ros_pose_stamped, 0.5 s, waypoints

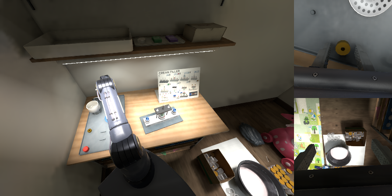R 326 -344 342, 0 0 -100, 47 88 0, 110. L 282 763 29, 0 0 -100, -93 36 0, 47. Base. Head 43 47. Camera 30 56 748, 50 46 -73, 68 -73 0
right_pose: {position: {x: 0.3261, y: -0.3435, z: 0.3420}, orientation: {x: -0.244, y: -0.970, z: 0.002, w: 0.002}}
right_gripper: {position: 0.1100}
left_pose: {position: {x: 0.2825, y: 0.7629, z: 0.0287}, orientation: {x: -0.567, y: 0.823, z: -0.002, w: 0.000}}
left_gripper: {position: 0.0468}
base: {forward: 0.0000, left: 0.0000, turn_left: 0.000}
head: {pan: 0.750, tilt: 0.824}

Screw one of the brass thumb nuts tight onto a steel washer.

right_pose: {position: {x: 0.3261, y: -0.3444, z: 0.3417}, orientation: {x: -0.243, y: -0.970, z: -0.001, w: 0.000}}
left_pose: {position: {x: 0.2827, y: 0.7631, z: 0.0199}, orientation: {x: -0.568, y: 0.823, z: -0.002, w: 0.001}}
left_gripper: {position: 0.0248}
